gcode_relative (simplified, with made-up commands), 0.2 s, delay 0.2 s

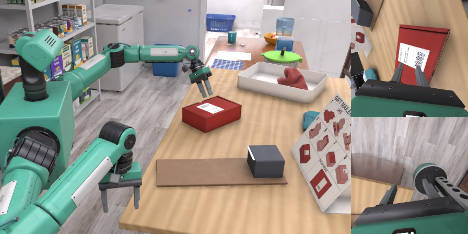R 327 -405 163, -1 0 -100, -100 -8 1, 72. L 739 449 133, 30 -46 -83, -47 69 -55, 34. Base. Camera 355 -1291 838, 12 90 -42, 99 -13 1

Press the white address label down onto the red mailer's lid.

T2 G91 G1 X9.4 Y-8.8 Z-0.1 A6.5 B4.4 C0.2 S41.2
